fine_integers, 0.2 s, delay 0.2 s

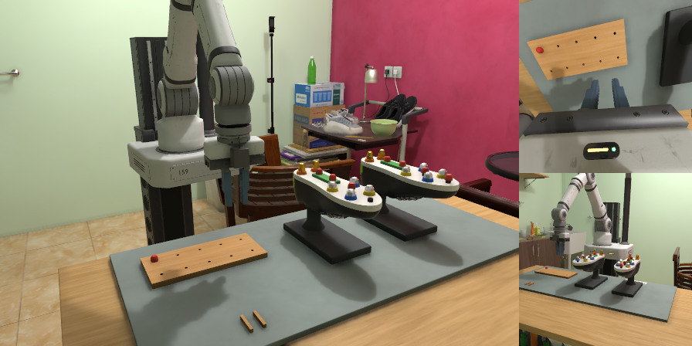R 569 -77 158, -1 1 -100, 18 98 1, 22. Base. Camera 1236 -423 445, -82 49 -30, 52 85 -2
56889,-7708,15759,-2787,-31227,-125,2195,0,0,0

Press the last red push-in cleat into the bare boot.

52481,-15817,11361,-3924,-31071,-83,2195,3,0,-1
